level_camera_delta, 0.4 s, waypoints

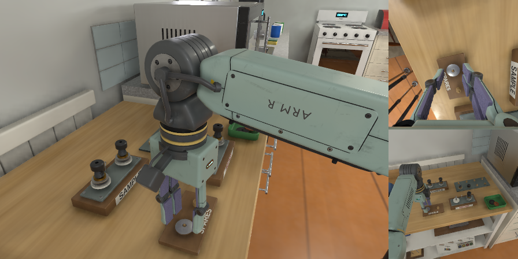R -13 321 296, 0 100 0, -84 0 54, 40. Camera 369, 0 48 88, 100 -1 0

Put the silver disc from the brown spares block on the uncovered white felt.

R500514500
